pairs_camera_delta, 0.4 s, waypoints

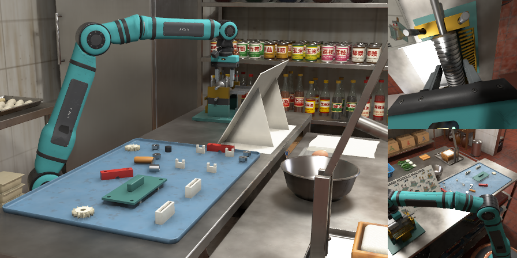R 130 -192 2189, 0 97 24, -94 -9 33, 50. Base. Camera 495, 0 -97 -25

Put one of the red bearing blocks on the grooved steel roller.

position x=+0 y=-9 z=-3 rotation rx=-0.1 ry=-0.1 rz=+0.0 | base forward=+0 left=+0 turn_left=+0.0
